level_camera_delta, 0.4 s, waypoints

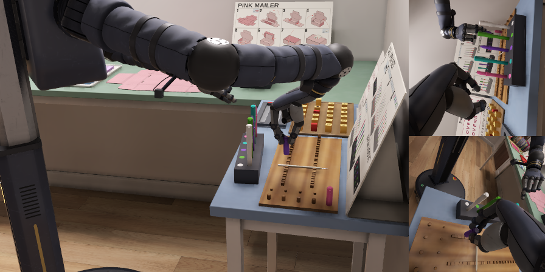R 171 486 1097, 0 100 -1, -82 1 58, 4, tips 15 36 124, 24 56 126, 6 56 125, -10 43 56, -22 41 51. L 51 486 1391, 76 64 5, -36 37 86, 9, tips 15 -30 124, 16 -64 125, 6 -44 74, -10 -41 66, -22 -39 59. Base. Camera 615, -2 39 92, 100 5 0

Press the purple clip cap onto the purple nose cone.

R453456592500497500496t501509497i499494498m500495498r500500500l500500500 L500500500t500500500i500501500m500500500r500500500l500500499 B500500500
